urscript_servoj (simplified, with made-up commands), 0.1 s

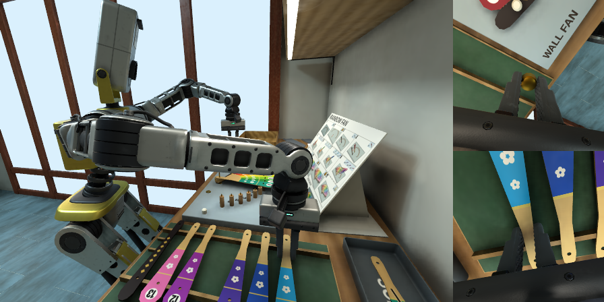R joints 101 51 -115 64 -76 78 -60, 530 -412 850, 0 0 -100, -94 34 0, 15. L joints 123 36 -126 92 116 -75 131, 482 198 938, 0 0 -100, -100 6 0, 20. Torso joints 332. Base. Camera 389 -778 1186, 6 96 -27, 100 -7 -4
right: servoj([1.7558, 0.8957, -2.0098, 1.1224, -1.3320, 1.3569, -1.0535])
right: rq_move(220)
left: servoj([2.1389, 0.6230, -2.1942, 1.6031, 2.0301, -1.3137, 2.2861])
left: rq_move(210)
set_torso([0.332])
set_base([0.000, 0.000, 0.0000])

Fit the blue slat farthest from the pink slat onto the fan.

right: servoj([1.7665, 0.8977, -2.0074, 1.1250, -1.3319, 1.3685, -1.0526])
right: rq_move(254)
left: rq_move(254)
set_base([0.000, 0.000, -0.0001])
